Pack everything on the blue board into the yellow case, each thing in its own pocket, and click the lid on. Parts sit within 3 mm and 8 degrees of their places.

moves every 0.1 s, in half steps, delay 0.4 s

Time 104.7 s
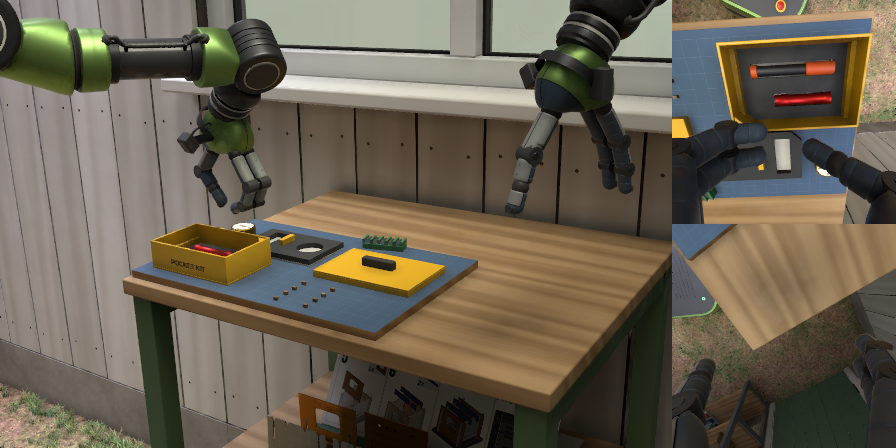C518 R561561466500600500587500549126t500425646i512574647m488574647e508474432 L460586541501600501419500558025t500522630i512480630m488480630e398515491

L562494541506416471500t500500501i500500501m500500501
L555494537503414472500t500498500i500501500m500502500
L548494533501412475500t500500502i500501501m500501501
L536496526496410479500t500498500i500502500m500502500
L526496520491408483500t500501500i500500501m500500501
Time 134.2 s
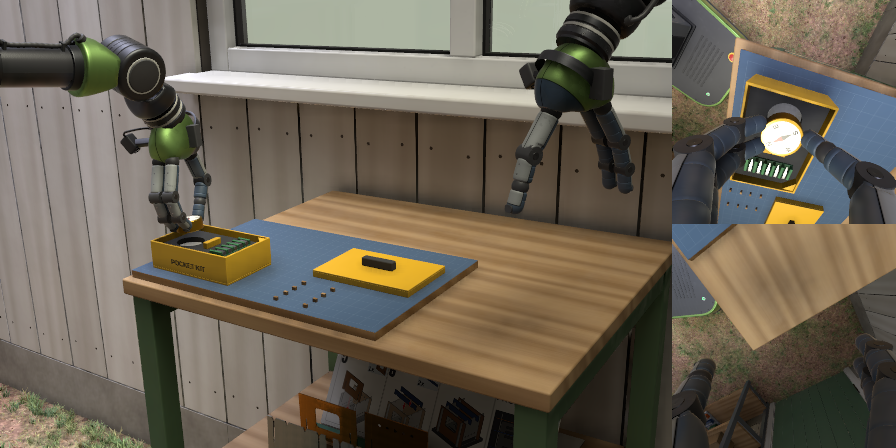C518 R561561466500600500587500549126t500425646i512574647m488574647e508474432 L443588540510599494540502592031t500524645i512476647m488476646e370512469

L499526502
L499522502
L497514501
L495506501
L496504500502500504500
L499504497506500510500
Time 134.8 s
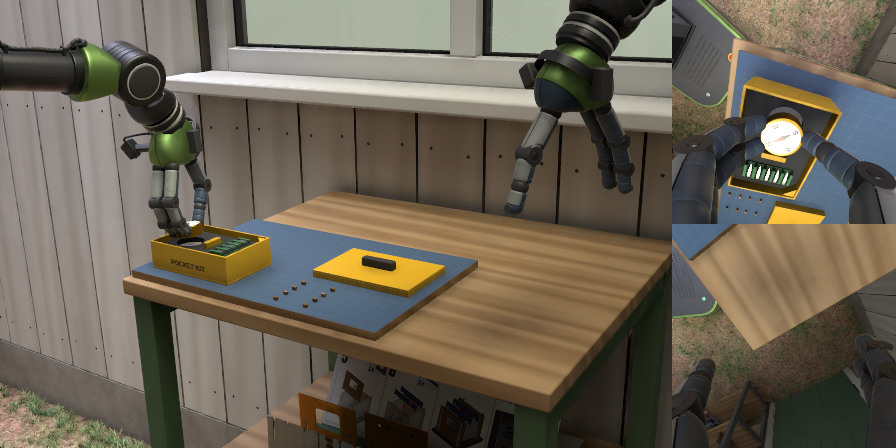C518 R561561466500600500587500549126t500425646i512574647m488574647e508474432 L443590540510599493540502592031t500524645i512476647m488476646e371512469

L502506497507500516500
L505506496508500518500
hold
hold
hold
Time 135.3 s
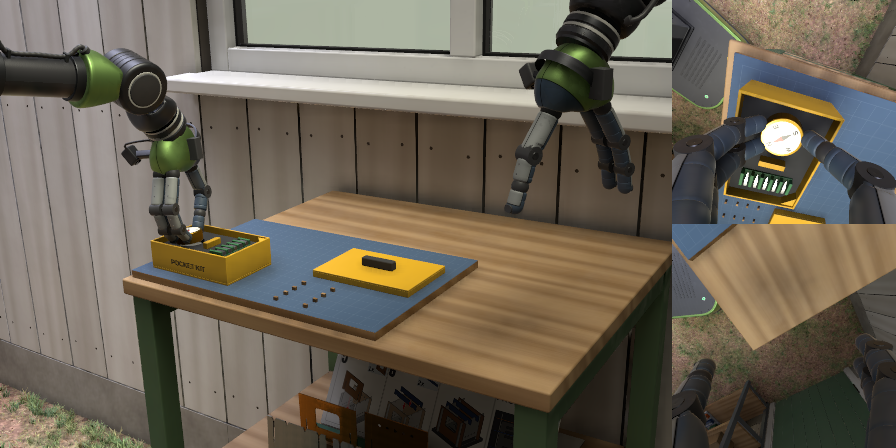C518 R561561466500600500587500549126t500425646i512574647m488574647e508474432 L442593541508600495540502592031t500524645i512476647m488476646e371513470

hold
hold
Lt500495499i500505499m500504499
Lt500499500i500501500m500501500
Lt500502500i500499500m500499500
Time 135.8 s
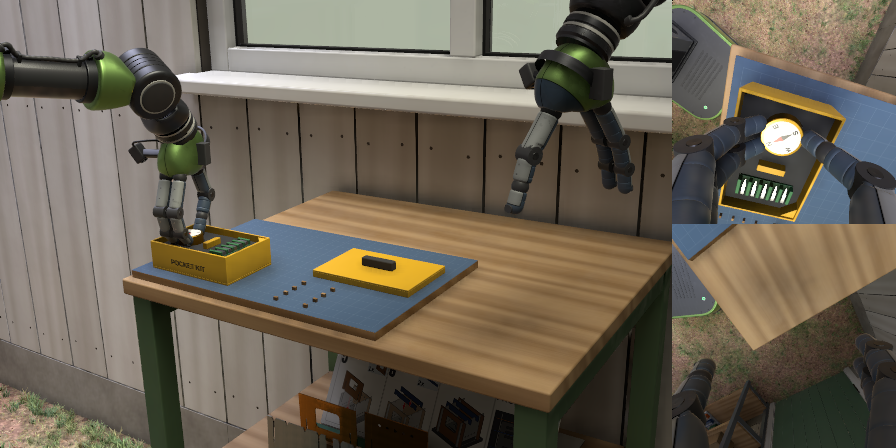C518 R561561466500600500587500549126t500425646i512574647m488574647e508474432 L443593540500600498540502592031t500524645i512476646m488476646e372513473

Lt500503500i500497500m500497500
Lt500503500
hold
hold
Lt500502500
L498496499
